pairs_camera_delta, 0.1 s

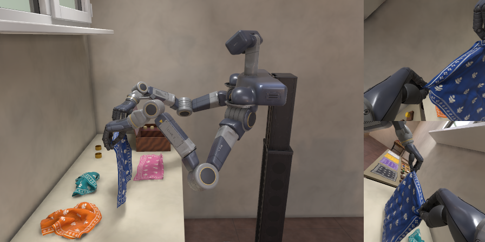R -280 32 1315, -16 99 -4, -40 -10 -91, 0, tips 16 46 122, 22 51 126, 3 46 126, -13 47 122, -27 49 109. L -273 95 1085, -34 89 31, 93 36 -1, 0, tips 17 -49 122, 23 -55 127, 5 -40 121, -12 -47 122, -28 -49 109. Base. Camera 1542, 0 -96 -29

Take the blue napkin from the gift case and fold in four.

R: position x=-28 y=-2 z=-1 rotation rx=-1.1 ry=+0.4 rz=+1.0 thumb thumb_x=+4 thumb_y=+30 thumb_z=-18 index index_x=-4 index_y=-25 index_z=-13 middle middle_x=+2 middle_y=-11 middle_z=-7 ring ring_x=+0 ring_y=+0 ring_z=+0 little little_x=-1 little_y=+0 little_z=+0 | L: position x=-29 y=-2 z=-2 rotation rx=+0.0 ry=-0.1 rz=+0.2 thumb thumb_x=+4 thumb_y=-31 thumb_z=-19 index index_x=-6 index_y=+30 index_z=-14 middle middle_x=+0 middle_y=+3 middle_z=-3 ring ring_x=+0 ring_y=+0 ring_z=+0 little little_x=+0 little_y=+0 little_z=+0 | base forward=+0 left=+0 turn_left=+0.0
